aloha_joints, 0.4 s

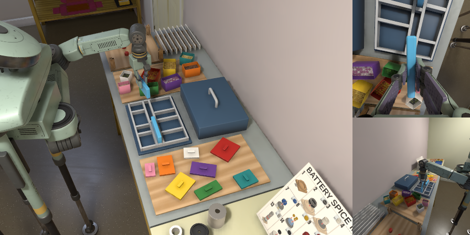R joints -108 105 74 104 71 102 65, 500 371 144, 0 0 -100, -91 -42 0, 16. Torso joints 606. Base. Camera 602 -815 1082, 3 71 -70, 100 -5 -1
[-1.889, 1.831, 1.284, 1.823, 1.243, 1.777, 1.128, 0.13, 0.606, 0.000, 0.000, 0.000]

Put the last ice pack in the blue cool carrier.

[-1.833, 1.818, 1.266, 1.947, 1.223, 1.757, 1.142, 0.00, 0.606, 0.000, 0.000, 0.000]
